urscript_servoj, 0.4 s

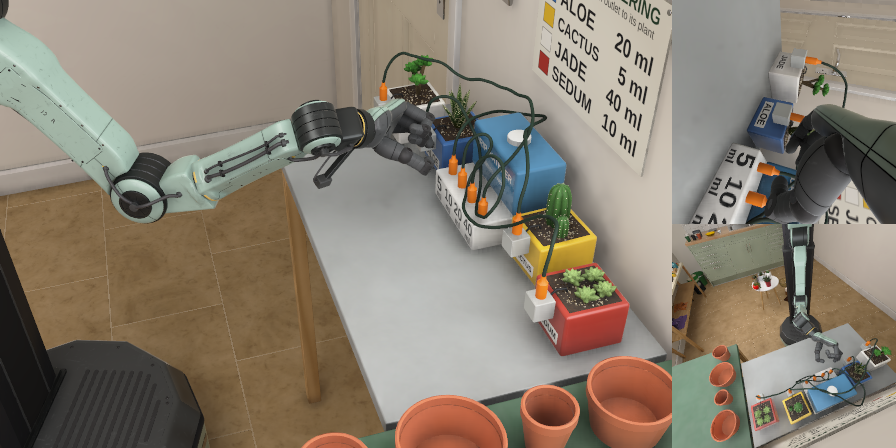R joints 4 30 90 45 -69 -111, 817 85 100, 86 1 -50, 0 100 2, 23, tips 22 27 130, 22 86 131, 8 52 90, -13 48 80. Torso joints 532. Camera 791 -1160 907, -10 79 -61, 99 9 -5
servoj([0.0722, 0.5201, 1.5733, 0.7828, -1.1974, -1.9453])
rq_move(204)
set_thumb([0.022, 0.027, 0.130])
set_index([0.022, 0.086, 0.131])
set_middle([0.008, 0.052, 0.090])
set_ring([-0.013, 0.048, 0.080])
set_torso([0.532])

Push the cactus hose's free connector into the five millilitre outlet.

servoj([0.1295, 0.4474, 1.8731, 0.7811, -1.3939, -1.8116])
rq_move(203)
set_thumb([0.022, 0.026, 0.129])
set_index([0.022, 0.086, 0.130])
set_middle([0.008, 0.052, 0.089])
set_ring([-0.013, 0.049, 0.080])
